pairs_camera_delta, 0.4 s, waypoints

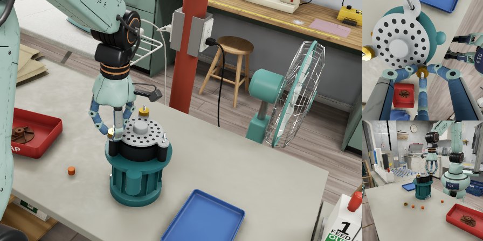R -155 22 832, -13 80 58, -64 38 -67, 23, tips 0 -21 147, 18 9 147, -16 10 148. Base. Camera 733, 13 -81 -58

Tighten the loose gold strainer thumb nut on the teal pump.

position x=+0 y=+1 z=+1 rotation rx=-6.8 ry=+42.4 rz=+31.1 grip=-18 thumb thumb_x=+0 thumb_y=+13 thumb_z=-6 index index_x=-15 index_y=-7 index_z=-7 middle middle_x=+13 middle_y=-9 middle_z=-8 | base forward=+0 left=+0 turn_left=+0.0
